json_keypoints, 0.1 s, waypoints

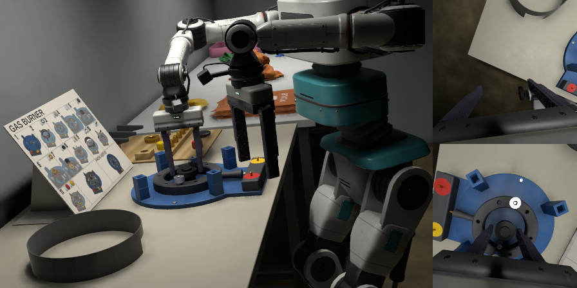R 495 -42 51, 0 1 -100, 94 -34 0, 65. L 449 410 177, 0 0 -100, 5 -100 0, 128. Base. Camera 867 1586 587, -26 -92 -28, -94 31 -14
{"right": {"points": [494.3, -43.2, 171.5, 454.5, -27.8, 51.5, 534.8, -56.5, 51.5]}, "left": {"points": [449.2, 409.9, 297.2, 453.2, 335.7, 177.4, 445.3, 483.5, 176.9]}, "base": [0.0, 0.0, 0.000]}

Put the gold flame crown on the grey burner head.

{"right": {"points": [490.4, -63.1, 218.7, 450.6, -48.3, 98.6, 530.7, -77.8, 98.8]}, "left": {"points": [449.6, 409.5, 297.1, 453.5, 335.3, 177.3, 445.7, 483.1, 176.9]}, "base": [0.0, -0.1, 0.000]}
